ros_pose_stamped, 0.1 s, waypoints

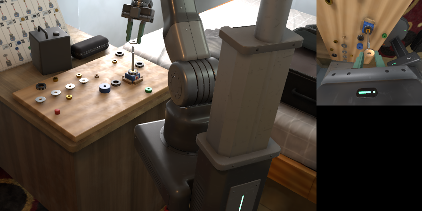R 561 -9 197, -32 28 -91, -66 -75 0, 31. Base. Camera -689 450 797, 75 -35 -55, -38 -92 6
pose: {position: {x: 0.5613, y: -0.0093, z: 0.1972}, orientation: {x: -0.914, y: 0.343, z: 0.205, w: 0.074}}
gripper: {position: 0.0314}
base: {forward: 0.0000, left: 0.0000, turn_left: 0.000}

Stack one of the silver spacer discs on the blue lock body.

pose: {position: {x: 0.5624, y: -0.0097, z: 0.1749}, orientation: {x: -0.915, y: 0.340, z: 0.205, w: 0.074}}
gripper: {position: 0.0000}
base: {forward: 0.0004, left: -0.0004, turn_left: 0.001}
